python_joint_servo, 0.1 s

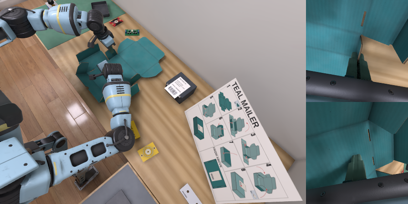R joints 82 18 -61 85 73 -64 60, 554 39 17, 9 65 -75, 11 74 66, 0. L joints 113 13 -88 58 79 -78 38, 674 94 61, 18 -5 -98, 14 99 -2, 3. Torso joints 370. Base. Camera 294 -505 769, 37 26 -89, 65 -76 5
right.servo_j([1.440, 0.320, -1.061, 1.490, 1.277, -1.110, 1.041])
right.gripper.move(0.000)
left.servo_j([1.975, 0.231, -1.536, 1.016, 1.378, -1.360, 0.657])
left.gripper.move(0.003)
torso.move(0.370)
base.move(0.000, 0.000, 0.000)

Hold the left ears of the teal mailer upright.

right.servo_j([1.436, 0.316, -1.069, 1.473, 1.261, -1.106, 1.041])
left.servo_j([1.976, 0.362, -1.541, 1.312, 1.320, -1.358, 0.828])
left.gripper.move(0.000)
